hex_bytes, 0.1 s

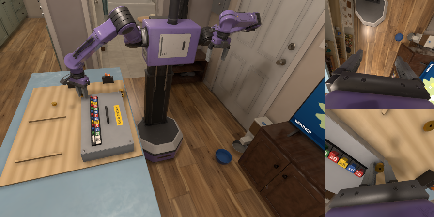R -408 652 818, 0 100 -1, -95 0 32, 26. L 350 427 965, 0 100 0, 95 0 31, 94. Base. Camera 1562, 6 66 75, 100 -9 0

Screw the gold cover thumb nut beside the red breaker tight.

7FA7F98007FF8045BB9BD800800800800800800000800800800
